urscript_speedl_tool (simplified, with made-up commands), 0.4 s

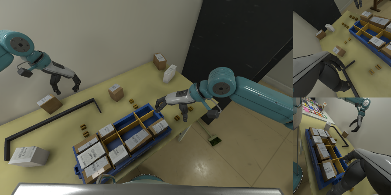R 100 432 249, -5 99 -12, -92 -1 38, 96, tips 15 -13 123, 21 106 124, 4 106 125. L -352 395 350, -27 94 -22, -73 -34 -59, 46, tips 15 -16 124, 21 -77 125, 4 -77 125. Base. Head 1 52. Camera 611, 0 79 62, 100 0 0

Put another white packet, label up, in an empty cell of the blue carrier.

right: speedl(in_tool([-0.162, -0.163, -0.059, -0.13, 0.26, 0.67]), a=5)
right: rq_move(0)
right: set_thumb([0.000, 0.000, 0.000])
right: set_index([0.000, 0.000, 0.000])
right: set_middle([0.000, 0.000, 0.000])
left: speedl(in_tool([0.000, 0.000, 0.000, 0.00, 0.00, 0.00]), a=5)
left: rq_move(132)
left: set_thumb([0.000, 0.000, 0.000])
left: set_index([0.000, 0.000, 0.000])
left: set_middle([0.000, 0.000, 0.000])
set_base([0.000, 0.000, 0.000])
set_head([0.00, 0.00])
